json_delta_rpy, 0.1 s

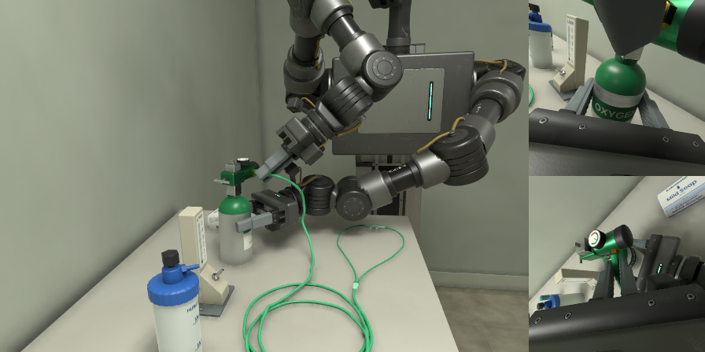R 526 -292 1021, 15 -75 -64, -86 22 -47, 10. L 557 -352 934, 67 -74 -5, -74 -67 0, 63. Camera 1290 -133 1229, -94 -20 -26, -19 98 -4

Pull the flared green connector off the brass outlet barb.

{"right": {"position": {"x": 0.1, "y": 0.3, "z": 0.2}, "rotation": {"roll": 1.2, "pitch": 3.8, "yaw": 0.1}, "grip": 0.00}, "left": {"position": {"x": 0.0, "y": -0.1, "z": 0.0}, "grip": 0.49}}
